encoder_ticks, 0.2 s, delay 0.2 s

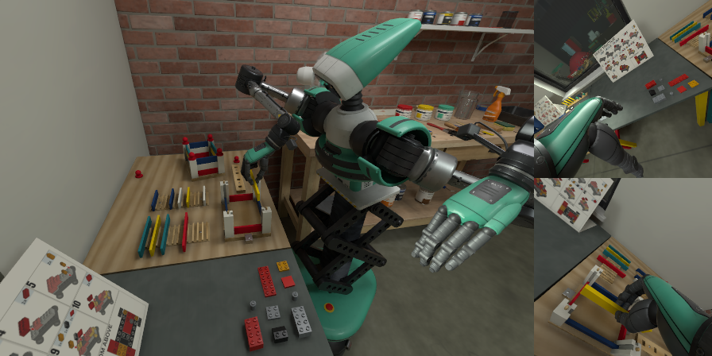R joints 127 32 -104 136 68 -90 115, 398 -38 932, 5 -1 -100, 98 -18 5, 3, tips 15 38 124, 23 56 125, 6 56 125, -10 42 56, -22 42 51. L joints 122 135 -64 128 107 -94 -3, 232 482 1068, 0 1 -100, -100 -1 0, 96, tips 15 12 123, 21 -106 124, 4 -106 125, -13 -107 122, -28 -104 102. Torso joints 184. Base. Camera 652 649 1385, -34 -78 -52, -92 38 3
3492,2409,860,3598,2819,1021,3356,3,15,38,124,23,56,125,6,56,125,-10,42,56,-22,42,51,3435,3580,1323,3503,3269,980,2009,96,15,12,123,21,-106,124,4,-106,125,-13,-107,122,-28,-104,102,184,0,0,2048

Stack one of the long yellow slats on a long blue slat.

3463,2389,837,3649,2786,1000,3430,0,16,53,119,22,49,122,6,50,122,-11,43,56,-21,41,51,3436,3580,1323,3504,3269,979,2009,96,15,12,123,21,-106,124,4,-106,125,-13,-107,122,-28,-104,102,184,0,0,2048
